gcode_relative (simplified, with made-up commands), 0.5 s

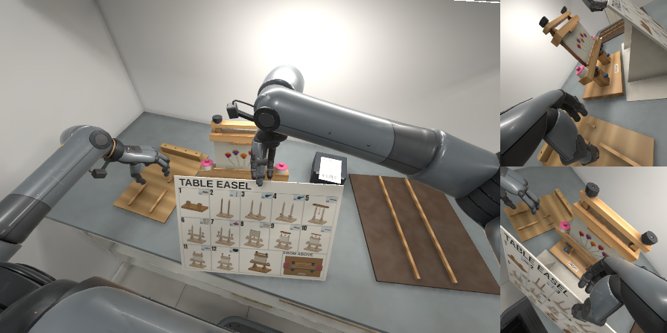R 445 98 268, -58 -11 -81, 75 30 -58, 30, tips 17 23 124, 26 70 125, 6 70 125, -15 70 121. L 448 450 139, 0 0 -100, -77 64 0, 57, tips 17 -10 124, 27 -83 125, 6 -83 125, -13 -40 66. Base. Head 17 49. Camera 125 23 684, 63 19 -75, 29 -96 0

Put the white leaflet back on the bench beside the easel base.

T1 G91 G1 X-1.1 Y-20.8 Z29.1 A0.0 B0.0 C0.0 S30.3
T2 G91 G1 X0.0 Y0.0 Z0.0 A0.0 B0.0 C0.0 S56.2
